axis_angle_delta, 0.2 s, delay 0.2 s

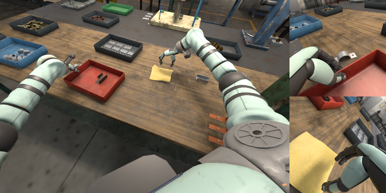R 591 -420 58, 0 -1 -100, 71 70 0, 53, tips 12 7 105, 18 72 105, 4 72 105. L 745 89 40, 27 -51 -82, -85 -53 5, 0, tips 13 -35 104, 17 -47 105, 3 -47 105. Camera 134 -35 495, 52 -29 -81, -42 -91 5

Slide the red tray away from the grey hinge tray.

right position: -2.2 -2.8 1.3; rotation: -0.25 0.05 -0.97 14.8; gripper: 5.3; thumb: 0.0 0.0 0.0; index: 0.0 0.0 0.0; middle: 0.0 0.0 0.0
left position: -3.5 -3.4 0.0; rotation: -0.26 0.29 -0.92 0.1; gripper: 0.0; thumb: 0.1 -1.0 -0.4; index: 0.0 0.9 -0.3; middle: 0.0 0.3 -0.1
